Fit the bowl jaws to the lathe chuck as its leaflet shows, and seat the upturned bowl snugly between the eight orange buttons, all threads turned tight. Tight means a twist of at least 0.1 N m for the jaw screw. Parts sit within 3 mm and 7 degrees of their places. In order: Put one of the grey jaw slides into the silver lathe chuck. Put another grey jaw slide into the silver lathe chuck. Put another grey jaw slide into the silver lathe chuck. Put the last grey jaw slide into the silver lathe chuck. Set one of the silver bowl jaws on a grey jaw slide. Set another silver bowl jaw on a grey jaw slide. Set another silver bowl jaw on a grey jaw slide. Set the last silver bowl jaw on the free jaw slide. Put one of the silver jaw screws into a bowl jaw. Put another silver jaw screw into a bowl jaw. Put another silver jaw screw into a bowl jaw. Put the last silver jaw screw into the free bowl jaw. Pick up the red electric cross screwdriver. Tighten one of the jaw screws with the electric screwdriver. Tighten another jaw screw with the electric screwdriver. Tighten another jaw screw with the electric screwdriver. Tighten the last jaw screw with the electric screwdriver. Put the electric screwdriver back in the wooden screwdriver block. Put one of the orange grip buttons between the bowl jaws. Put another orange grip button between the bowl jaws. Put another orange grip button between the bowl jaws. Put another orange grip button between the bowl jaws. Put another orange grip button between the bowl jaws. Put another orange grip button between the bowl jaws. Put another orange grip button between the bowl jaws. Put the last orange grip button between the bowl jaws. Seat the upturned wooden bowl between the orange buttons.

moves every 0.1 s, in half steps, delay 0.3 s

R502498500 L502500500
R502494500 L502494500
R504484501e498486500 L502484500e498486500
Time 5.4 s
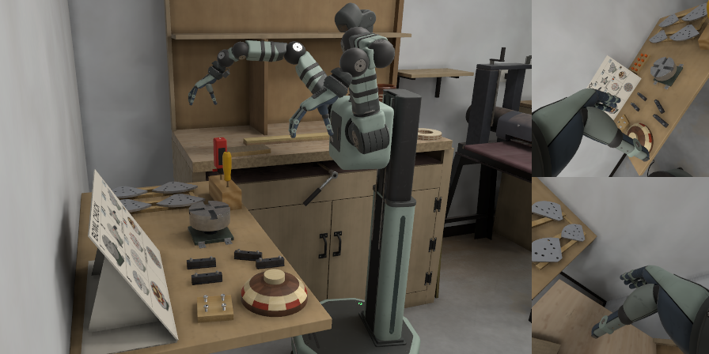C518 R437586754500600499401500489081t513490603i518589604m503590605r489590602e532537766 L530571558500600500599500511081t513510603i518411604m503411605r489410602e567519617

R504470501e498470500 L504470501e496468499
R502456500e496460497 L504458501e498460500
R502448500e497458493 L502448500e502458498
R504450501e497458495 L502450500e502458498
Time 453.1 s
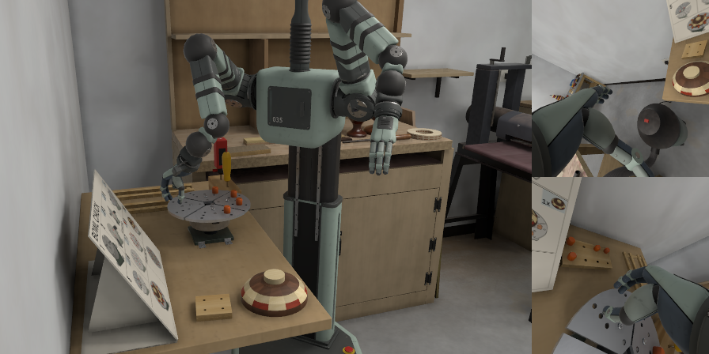C518 R431628584501600500418500557033t513516604i520563605m506562605r492534555e455523602 L564583521500600500529500596081t513531588i518390590m504389590r489389588e549493592

R405536513498446500500
R405540513498446500500
R410540512498448500500
R422536513500454500500
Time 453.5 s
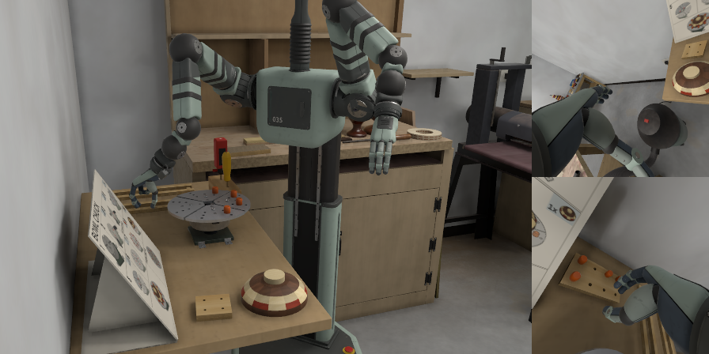C518 R409634587501600500401501516033t513516604i520563605m506562605r492534555e445524607 L564583521500600500529500596081t513531588i518390590m504389590r489389588e549493592

R437532509500462500500
R456524505498474502500
R474518505498484502500
R491510502
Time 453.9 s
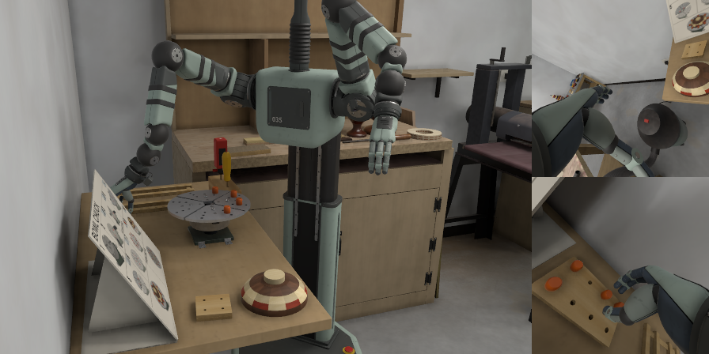C518 R390643590501600501402501479033t513516604i520563605m506562605r492534555e431529615 L563582521500600500529500596081t513531588i518390590m504389590r489389588e549493592

R500504502500498500500
hold
hold
hold
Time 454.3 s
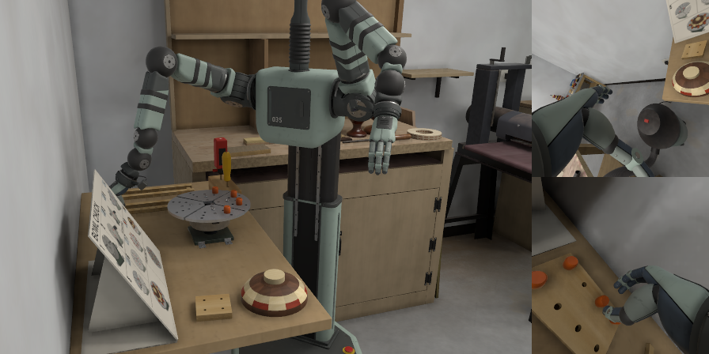C518 R385646590500600500405501469033t513516604i520563605m506562605r492534555e425533618 L563583521500600500529500596081t513531588i518390590m504389590r489389588e549493592

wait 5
R502498500
R504498499
hold
hold
hold
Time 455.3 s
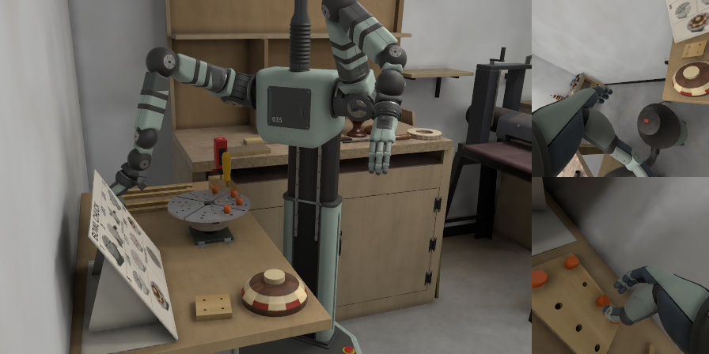C518 R385646590501600500405501469033t513516604i520563605m506562605r492534555e425533618 L563583521500600500529500596081t513531588i518390590m504389590r489389588e549493592

R502506502
R504514501
R504522501
R504528501
R504524501
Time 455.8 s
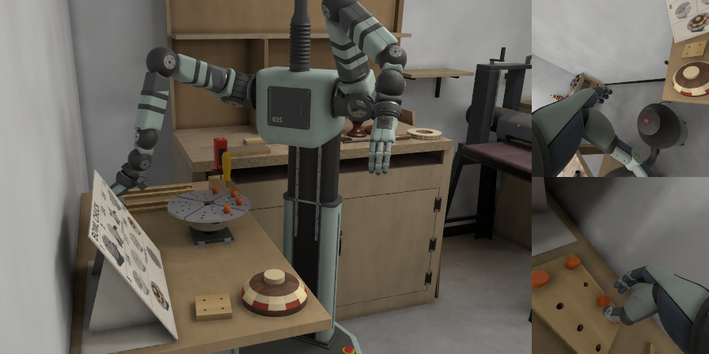C518 R385647590501600501405501469033t513516604i520563605m506562605r492534555e425534617 L564583521500600500529500596081t513531588i518390590m504389590r489389588e549493592

R502516500
R502506500
hold
hold
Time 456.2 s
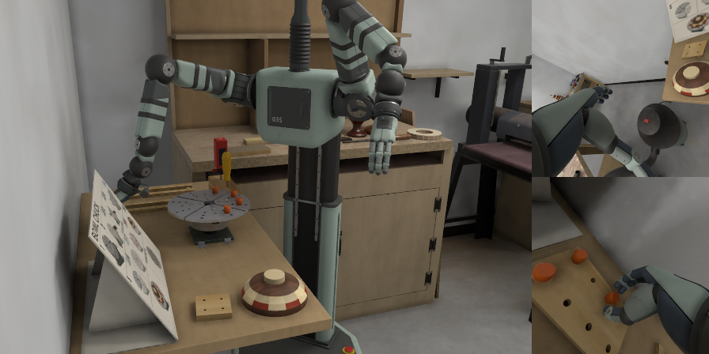C518 R386653590501600501405501469033t513516604i520563605m506562605r492534555e425539616 L563583521500600500529500596081t513531588i518390590m504389590r489389588e549493592

Rt500501500i500499500m500498500
Rt500504500i500495500m500495500
hold
Rt500504500i500495500m500495500
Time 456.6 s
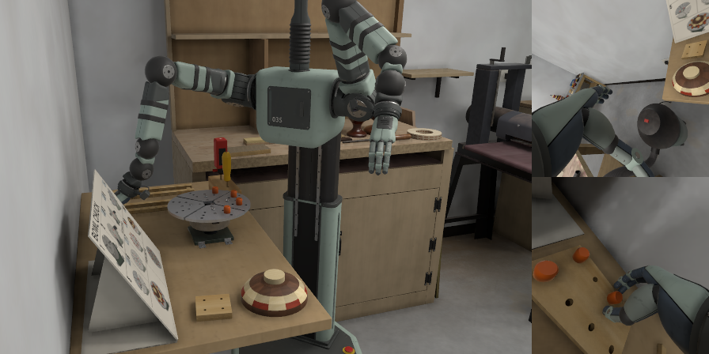C518 R386654590501600501405501469033t513517604i520562605m506562605r492534555e425540615 L564583521500600500529500596081t513531588i518390590m504389590r489389588e549493592

Ri500495500m500495500
Rt500503500i500495500m500495500
Ri500495500m500495500
Rt500503500i500495500m500495500
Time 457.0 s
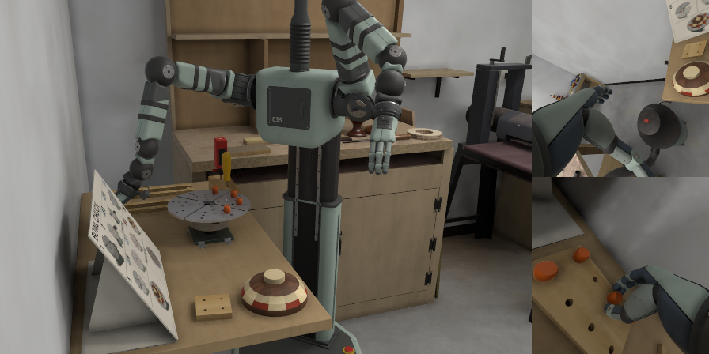C518 R386654590501600501405501469024t513521604i520557605m506557605r492534555e425539615 L563583521500600500529500596081t513531588i518390590m504389590r489389588e549493592

Rt500503501i500495500m499500500
R502500502498500500500t500499501i500495500
Rt500502500i500499500m500497499
Rt501510497i499496498m500493498r500500498
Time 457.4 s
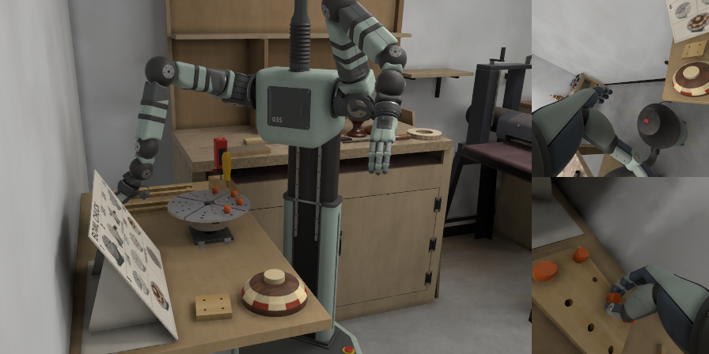C518 R386654590500600500405501469016t513523604i520551605m506552606r492534555e425539615 L563583521500600500529500596081t513531588i518390590m504389590r489389588e549493592

Rt501511497
Rt501512497i499495498m500494498r500500497
Rt501511496m500493497
Rr500500498
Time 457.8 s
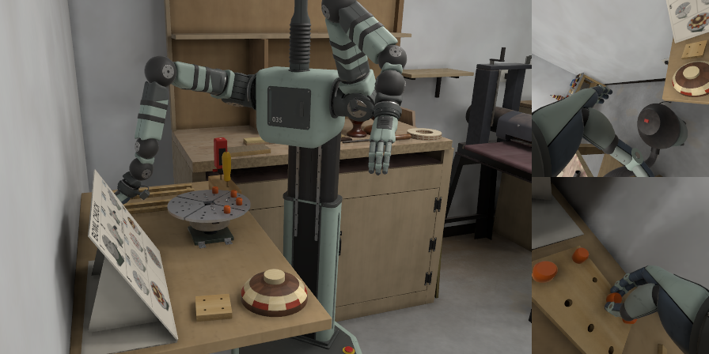C518 R386654590501600500405501469014t513524604i520550605m505551605r492534554e424540616 L563583521500600500529500596081t513531588i518390590m504389590r489389588e549493592

Ri499494498r500500498
R502496500m499493497r500500498
R502492500
R502488500t500510497r500500498
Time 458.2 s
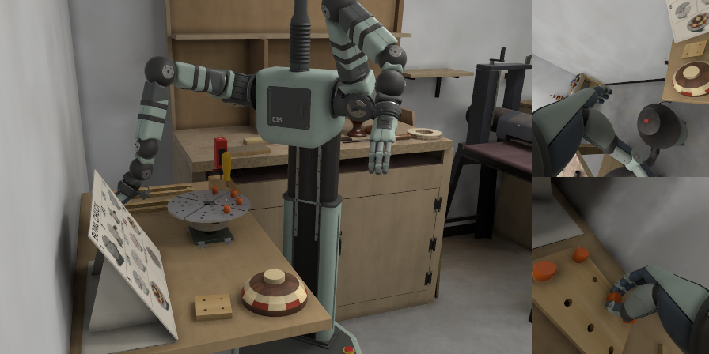C518 R386654590501600500405501469013t513525604i520550605m506551605r492534552e424540616 L563583521500600500529500596081t513531588i518390590m504389590r489389588e549493592

R502478502
R504470503
R509462506500508500500i499495498r500501498
R516458510502516500500
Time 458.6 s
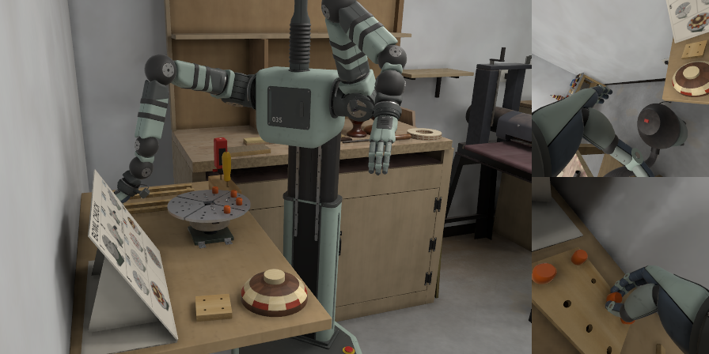C518 R386652590501600500405501469013t513525604i520550605m505551605r492534550e425539616 L563583521500600500529500596081t513531588i518390590m504389590r489389588e549493592

R532456513502526500500
R547456520500538500500
R559456529500552502500t500512497r500501499
R572456535502560502500t500513496i499494498m500492496
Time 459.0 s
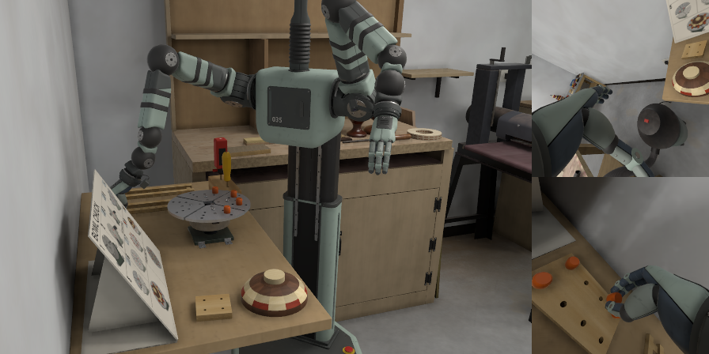C518 R388644591501600500403501477013t513525604i520550605m505551605r492535548e427532617 L563582521500600500529500596081t513531588i518390590m504389590r489389588e549493592

R582458539502562500500t500515496i499493498m500491496
R587458544500562500500t500516495
R592460548500564500500
R596464548502564500500
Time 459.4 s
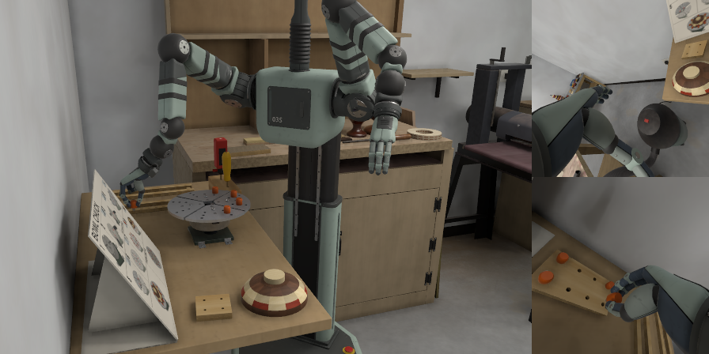C518 R405633599500600499403501523013t513525604i520549605m505551605r492536547e438522613 L564583521500600500529500596081t513531588i518390590m504389590r489389588e549493592

R599472547502562500500
R599482545500560500500
R586492538500552498500
R572502529500542498500
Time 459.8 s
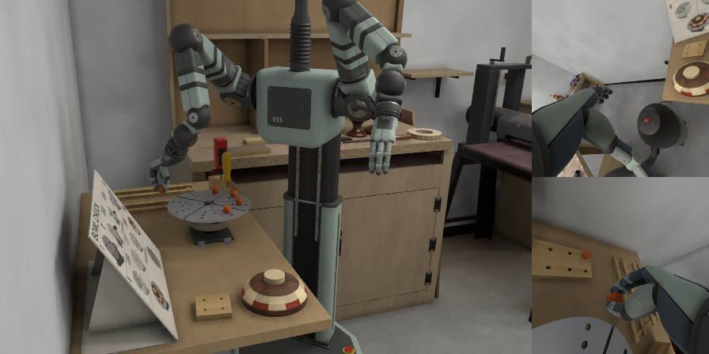C518 R423626607500600499421500561012t513525604i520549605m505551605r492536547e444517613 L564583521500600500529500596081t513531588i518390590m504389590r489389588e549493592

R551508521500530498500
R530510514500518498500
R514510509500508498500
R505506503
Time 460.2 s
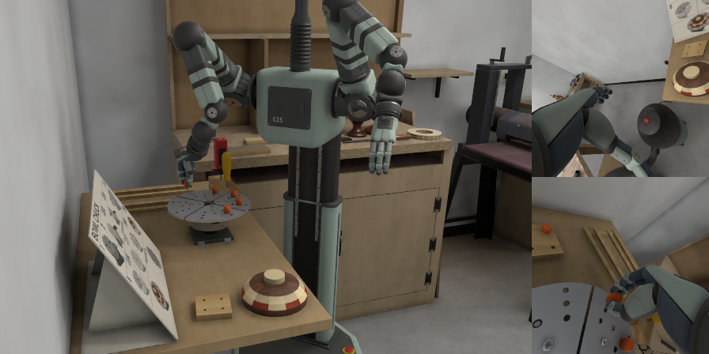C518 R441625614499600499448500585012t513525604i520549605m505551605r492536547e446516612 L564583521500600500529500596081t513531588i518390590m504389590r489389588e549493592

hold
hold
hold
hold
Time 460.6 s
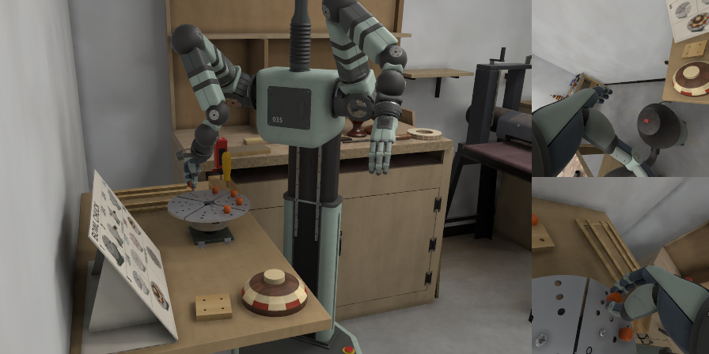C518 R443626615500600500453500588012t513525604i520549605m505551605r492536547e445517611 L564583521500600500529500596081t513531588i518390590m504389590r489389588e549493592

R500500502
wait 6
R499500504
hold
R502500502
hold
R502502502
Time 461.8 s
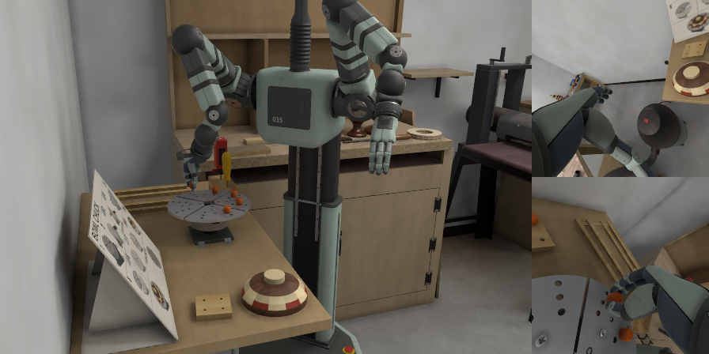C518 R443627616500600500453500588012t513525604i520549605m505551605r492536547e445517611 L564583521500600500529500596081t513531588i518390590m504389590r489389588e549493592

R502504502
R500506500
R500508500
R502510502
R502510502
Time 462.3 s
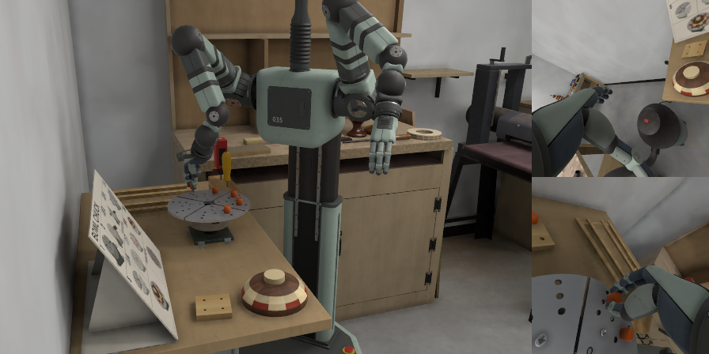C518 R443628615500600500453500588012t513525604i520549605m505551605r492536547e445518611 L564583521500600500529500596081t513531588i518390590m504389590r489389588e549493592

R500508502
R500508502
R502508502
R502508502
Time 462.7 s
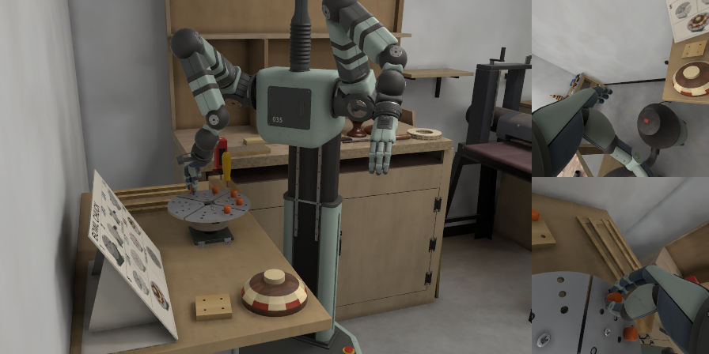C518 R443630615500600500453500588012t513525604i520549605m505551605r492536547e445520609 L564583521500600500529500596081t513531588i518390590m504389590r489389588e549493592

R500508502t502516495m499490495
R500508502t501510497i499496498m500493496r500501500
R502506502
Rm500493497
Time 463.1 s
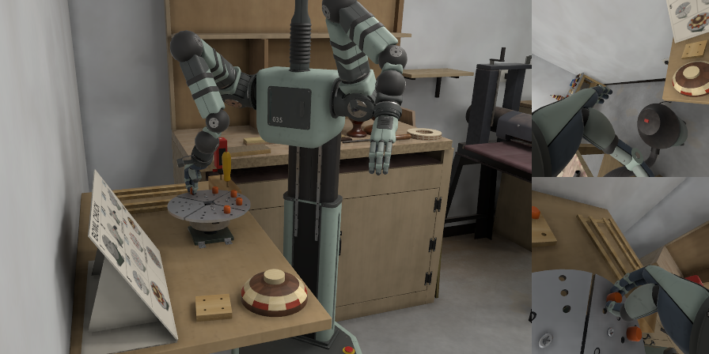C518 R443632615500600500453500588012t513525604i520549605m505551605r492536547e445522608 L564583521500600500529500596081t513531588i518390590m504389590r489389588e549493592

hold
Rt500512497i499494499m499492497
Rt500510497i499495498m500493497
Rt500511497i499494498
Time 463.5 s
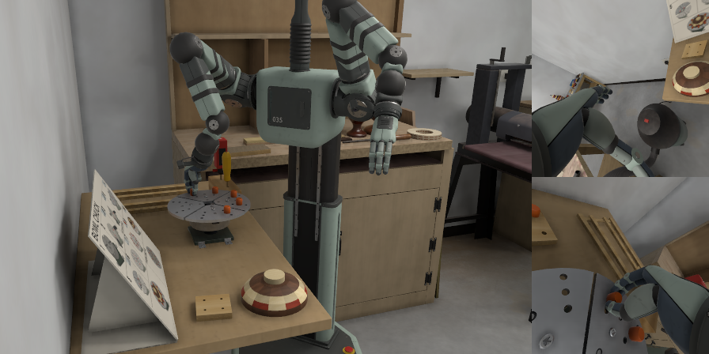C518 R443633615500600500453500588013t514525604i520550605m505551605r492537546e445523608 L564583521500600500529500596081t513531588i518390590m504389590r489389588e549493592

Rt500513496m500492496
Rt500515496i498493498m499491496
Rt500516495m499490496
Rt500508498i499496499m500495498
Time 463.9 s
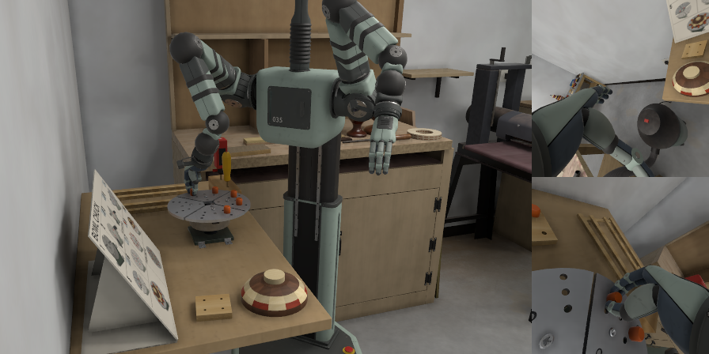C518 R443633615500600500453500588013t514525604i520550605m506551605r492537546e445523608 L564583521500600500529500596081t513531588i518390590m504389590r489389588e549493592

Rt500499500i501500500m501500500
hold
Rt500499500i500501500m500501500
Rt500499500
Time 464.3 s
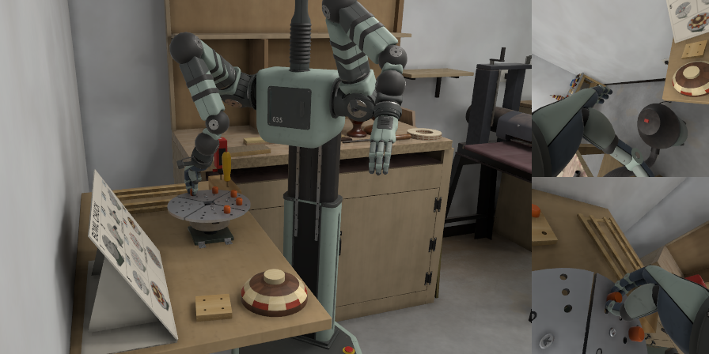C518 R443633615500600500453500588014t514525604i520550605m506552605r492537546e445523608 L564583521500600500529500596081t513531588i518390590m504389590r489389588e549493592

R500500502t500499500i500501500m500501500
Rt500495500i500505499m500505499
Rt499493500i500511499m500510499r500499504
Ri500509500
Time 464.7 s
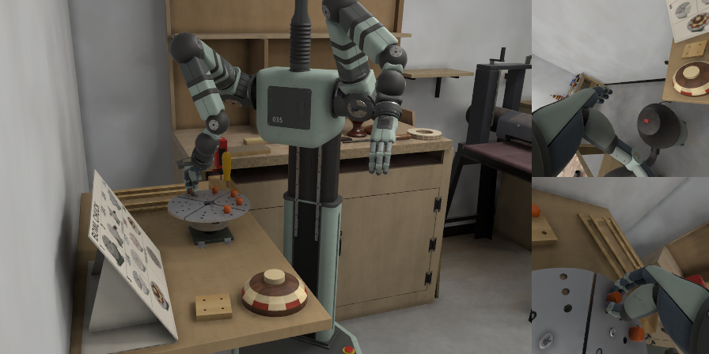C518 R443633615500600500453500588016t514523604i520552605m506553606r492537546e445523607 L564583521500600500529500596081t513531588i518390590m504389590r489389588e549493592

Rt499497500m500505500r500499504
Rm500501501r500499504
Rr500499504
Rr500499504
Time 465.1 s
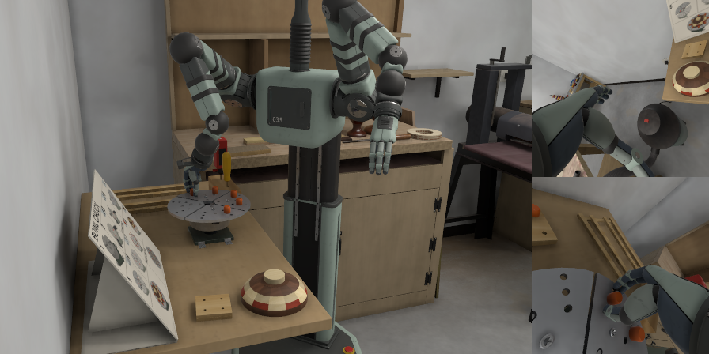C518 R443633615500600500453500588032t513517604i520561605m506562605r492536550e445523607 L564583521500600500529500596081t513531588i518390590m504389590r489389588e549493592

hold
hold
R502494502
R500488502
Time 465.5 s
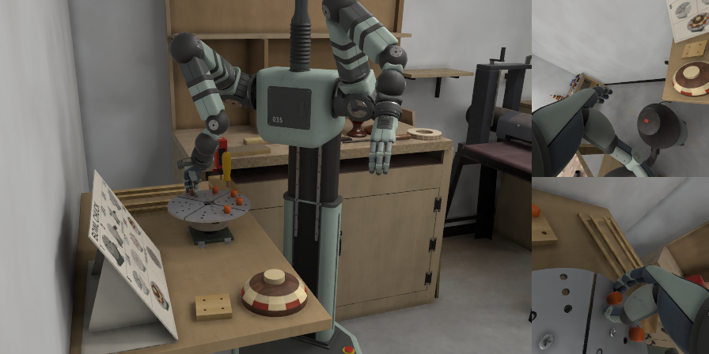C518 R443633615500600500453500588033t513516604i520562605m506562606r492534555e445523607 L564583521500600500529500596081t513531588i518390590m504389590r489389588e549493592

R500480502
R500474502
R493468496500494500500
R485464485500484500500i499501500
R473466472502472500500
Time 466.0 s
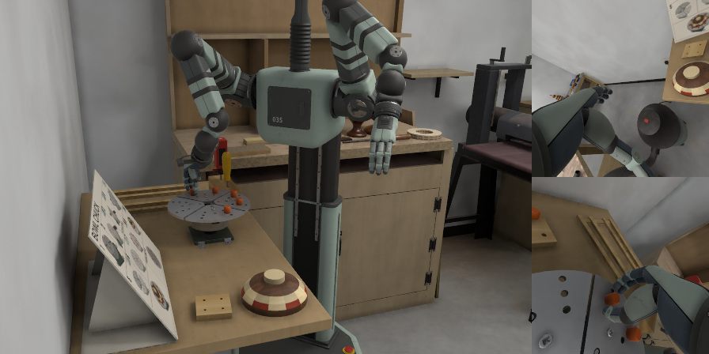C518 R443630615500600500453500588033t513516604i520562605m506562606r492534555e445519610 L564583521500600500529500596081t513531588i518390590m504389590r489389588e549493592

R463470460500462500500
R452474447500452500500
R445476440500444500500
R441478437500440500500
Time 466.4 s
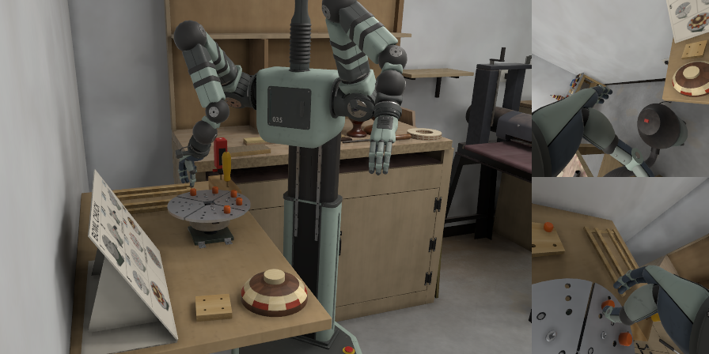C518 R440623612500600500442500582033t513516604i520562605m506562606r492534555e448514612 L564583521500600500529500596081t513531588i518390590m504389590r489389588e549493592

R441480437500440500500e498492510
R440478437500440500500
R440478437500440500500
R441478437500438500500
